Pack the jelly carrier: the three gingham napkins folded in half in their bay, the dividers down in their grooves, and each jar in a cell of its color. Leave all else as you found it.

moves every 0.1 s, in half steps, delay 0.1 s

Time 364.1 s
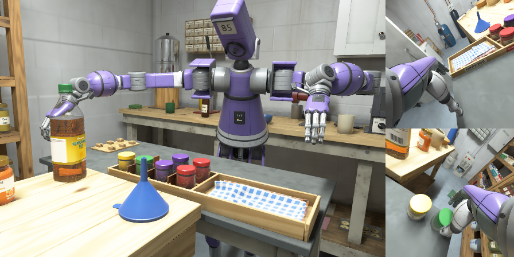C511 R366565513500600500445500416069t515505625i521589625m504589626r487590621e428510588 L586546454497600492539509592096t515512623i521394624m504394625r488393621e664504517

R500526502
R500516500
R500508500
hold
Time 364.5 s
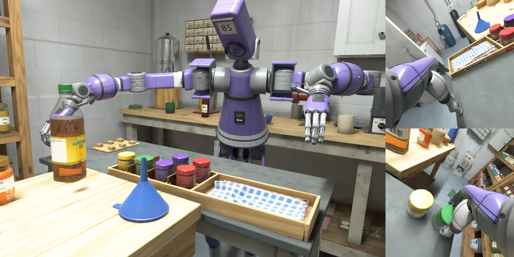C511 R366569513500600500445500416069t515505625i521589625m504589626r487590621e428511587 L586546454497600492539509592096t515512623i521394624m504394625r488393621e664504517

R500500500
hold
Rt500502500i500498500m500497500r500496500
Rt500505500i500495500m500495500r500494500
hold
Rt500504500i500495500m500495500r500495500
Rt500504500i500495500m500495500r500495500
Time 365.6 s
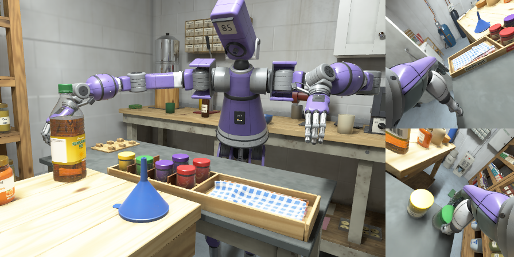C511 R366569513500600500445500416052t515512625i521579626m504579626r487578621e428511588 L586546454497600492539509592096t515512623i521394624m504394625r488393621e664504517

Rt501511499i500494499m500497499
Rt502524496i500488498m500494498
Rt502533493i499483497m500491498
Ri499483497m500491498
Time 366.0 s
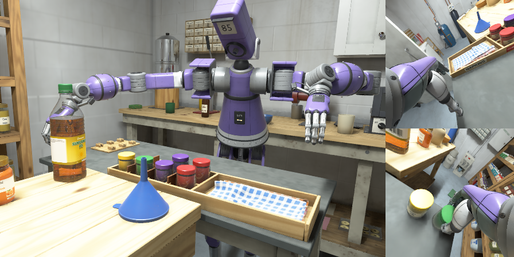C511 R366569513500600500445500416049t515515624i521578625m504578625r487574621e428511588 L586546454497600492539509592096t515512623i521394624m504394625r488393621e664504517

Rt502532492i499480496m500488497r500497500
hold
hold
Rm501488497
hold
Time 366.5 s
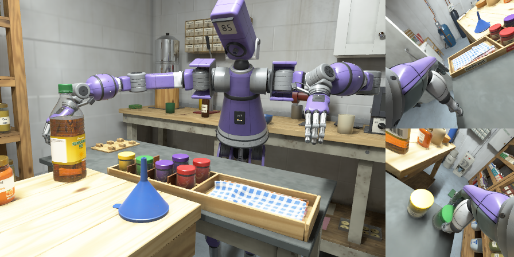C511 R366569513500600500445500416048t515515624i521578625m504578625r487571621e428511588 L586546454497600492539509592096t515512623i521394624m504394625r488393621e664504517

R500492500
R500482500
R500464500
R502450500
R506432497
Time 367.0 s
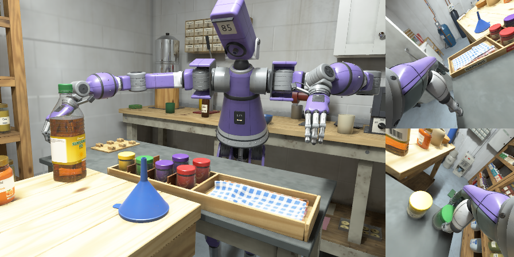C511 R366565513500600500445500416048t515515624i521578625m504578625r487571621e428509589 L586546454497600492539509592096t515512623i521394624m504394625r488393621e664504517

R509426495
R521432492
R535446488
R556460479
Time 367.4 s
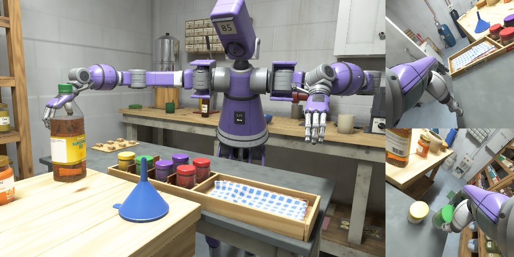C511 R369551512500600500445500416048t515515624i521578625m504578625r487571621e428506591 L586546454497600492539509592096t515512623i521394624m504394625r488393621e664504517

R577470471
R585482468
R589492466
R589500466
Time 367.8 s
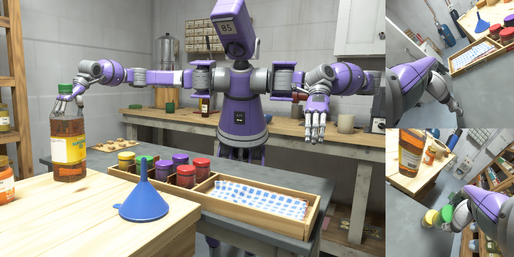C511 R384546506500600500445500416048t515515624i521578625m504578625r487571621e428505595 L586546454497600492539509592096t515512623i521394624m504394625r488393621e664504517

R593500465
R596500463
R600500460
R602498458e497498474
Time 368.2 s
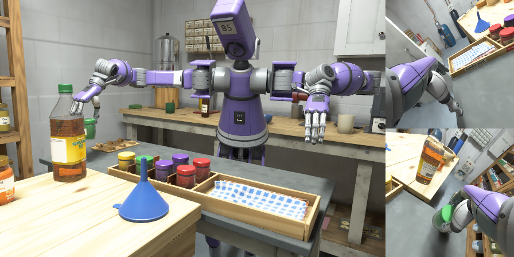C511 R403546499500600500445500416048t515515624i521578625m504578625r487571621e428506593 L586546454497600492539509592096t515512623i521394624m504394625r488393621e663504517

R604498458e498496466
R602498458
R604500458
R600498458
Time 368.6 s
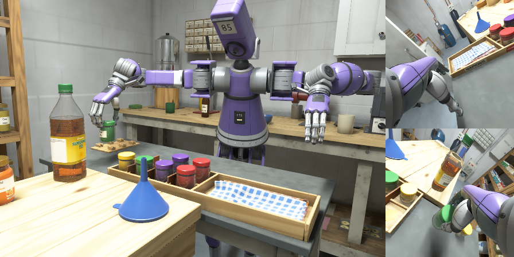C511 R424546491500600500445500416048t515515624i521578625m504578625r487571621e428506585 L586546454497600492539509592096t515512623i521394624m504394625r488393621e663504517

R600498458
R596498459e508500433
R592500459e510498432
R586498460
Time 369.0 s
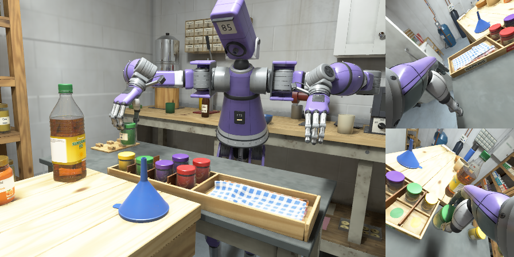C511 R445546483500600500445500416048t515515624i521578625m504578625r487571621e429506572 L586546453497600492539509592096t515512623i521394624m504394625r488393621e663504517

R582500460
R578500461
R574506461
R566514464
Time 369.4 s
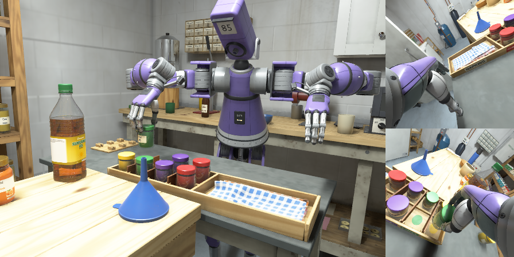C511 R461547475500600500445500416048t515515624i521578625m504578625r487571621e434508557 L586546454497600492539509592096t515512623i521394624m504394625r488393621e663504517

R553522470e523506453
R534532482e515510472
R517540492e509516487
R508548499e504520496
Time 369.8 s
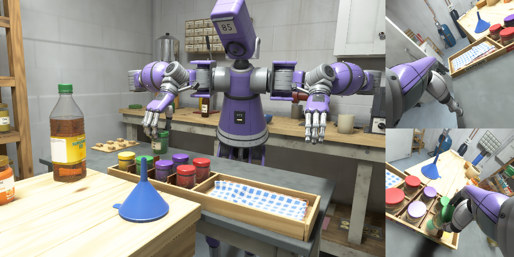C511 R471552470500600500445500416048t515515624i521578625m504578625r487571621e438510550 L586546453497600492539509592096t515512623i521394624m504394625r488393621e663504517

R502546500e500518502
R500548500e500518502
R498544500
R500536500
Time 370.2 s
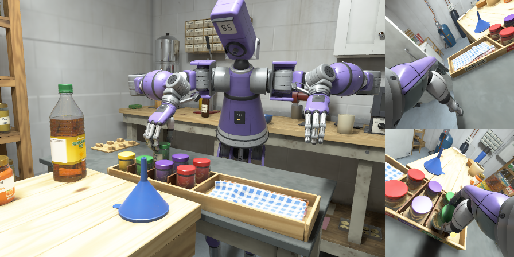C511 R471562469500600500445500416048t515515624i521578625m504578625r487571621e438514550 L586546454497600492539509592096t515512623i521394624m504394625r488393621e664504517

R500522500
R500514500
R500508502
hold
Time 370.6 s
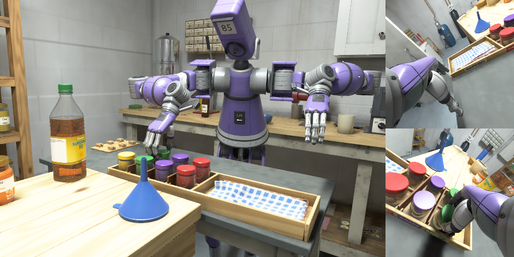C511 R471567469500600500445500416048t515515624i521578625m504578625r487571621e438516550 L586546454497600492539509592096t515512623i521394624m504394625r488393621e664504517

hold
R500500500
hold
Rt501524495i499484497m501491498
Rt500508499i500495499m500497499
Rt500499500i500501500m500501500r500501500
Rt500499500i500501500m500501500r500502500
Rt500499500i500502500m500502500r500503500
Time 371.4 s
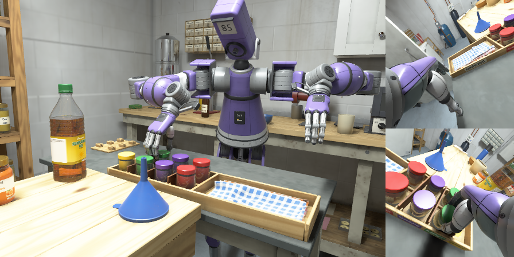C511 R471567469500600500445500416053t515513624i521580625m504580626r487572621e438516550 L586546454497600492539509592096t515512623i521394624m504394625r488393621e664504517

Rt500498500i500502500m500502500r500503500
Rt500494500i500505500m500506500r500507500
Rt500493500i500506500m500506500r500512500
Rt500496500i500504500m500504500
Rt500499500i500501500m500501500
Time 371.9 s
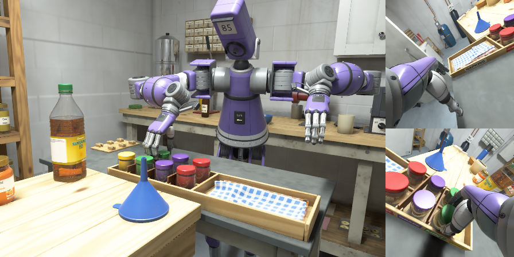C511 R471567469500600500445500416064t515507624i521586625m504586626r487582621e438516550 L586546454497600492539509592096t515512623i521394624m504394625r488393621e664504517

Rt500501500i500499500
hold
hold
R500488500
R500476500
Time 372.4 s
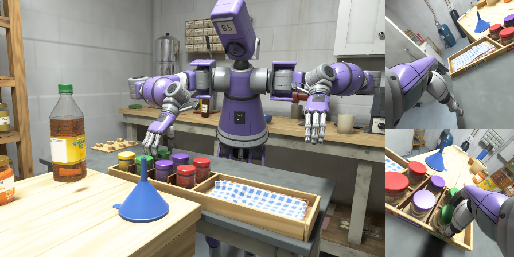C511 R471566470500600500445500416063t515508624i521586625m504586626r487586621e438516550 L586546454497600492539509592096t515512623i521394624m504394625r488393621e664504517

R500468500
R500470500
R500480500
hold
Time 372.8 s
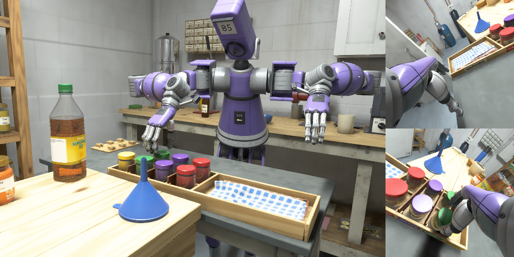C511 R471560469500600500445500416063t515508624i521586625m504586626r487586621e438513550 L586546454497600492539509592096t515512623i521394624m504394625r488393621e664504517

hold
hold
R487492506t500497500i500503500m500503500r500504500
R471484511
R454480517
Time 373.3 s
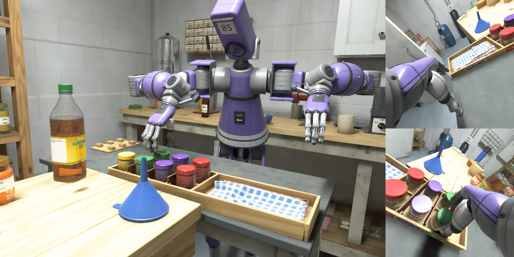C511 R470559470500600500445500416066t515507624i521587625m504587626r487588621e436513552 L586546453497600492539509592096t515512623i521394624m504394625r488393621e664504517

R440482523
R427488529e476484557
R417496534
R411500534
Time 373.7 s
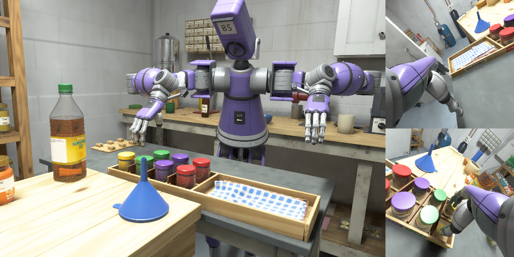C511 R457556475500600500445500416069t515505624i521588625m504589625r487589621e432510564 L586546454497600492539509592096t515512623i521394624m504394625r488393621e664504517

R406502537
R400502538
R396500540
R396500540
